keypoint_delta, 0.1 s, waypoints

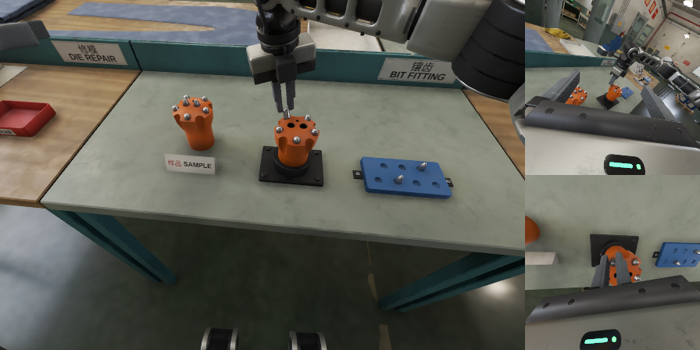R 46 301 418, 14 99 3, 97 -14 19, 13. L -279 121 307, 84 7 53, 53 -27 -80, 110. Base. Camera 450, 0 79 61, 100 0 0

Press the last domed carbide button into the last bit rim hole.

R503512494507499505494501501 L500500500 B500500500
